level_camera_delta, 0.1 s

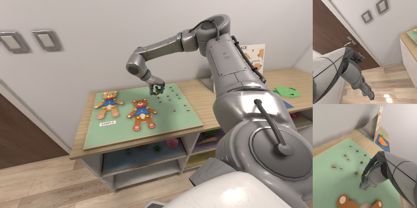R 3 434 569, 0 100 0, 97 0 25, 0, tips 18 39 122, 19 61 124, 7 48 70, -11 45 63. L -594 165 121, 0 100 0, 58 0 -82, 104, tips 9 10 133, 25 -112 135, 6 -113 135, -11 -113 131. Base. Head -35 42. Camera 500, 0 67 74, 100 0 0

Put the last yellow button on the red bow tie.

R470484476500491500500t500504498i501496499m500500500r500499501 L500500500 B500500500
